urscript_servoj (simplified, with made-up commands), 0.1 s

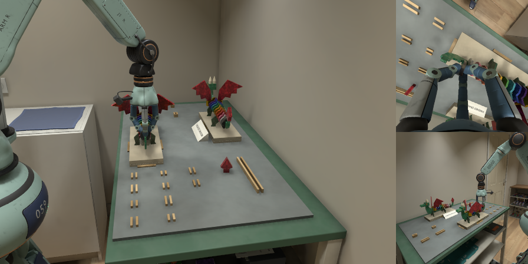R joints -32 23 114 -8 42 -56, 365 219 117, -2 -7 -100, -7 100 -7, 3, tips 0 -10 147, 6 6 145, -6 6 145. Torso joints 310. Base. Camera 425 -735 514, 11 91 -39, 99 -11 1
servoj([-0.5616, 0.3986, 1.9948, -0.1407, 0.7344, -0.9692])
rq_move(250)
set_thumb([0.000, -0.010, 0.147])
set_index([0.006, 0.006, 0.145])
set_middle([-0.006, 0.006, 0.145])
set_torso([0.310])
set_base([0.000, 0.000, 0.0000])

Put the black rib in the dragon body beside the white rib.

servoj([-0.5602, 0.4117, 1.9986, -0.1430, 0.7202, -0.9677])
rq_move(255)
set_thumb([0.000, 0.004, 0.140])
set_index([-0.004, -0.003, 0.138])
set_middle([0.005, -0.003, 0.137])
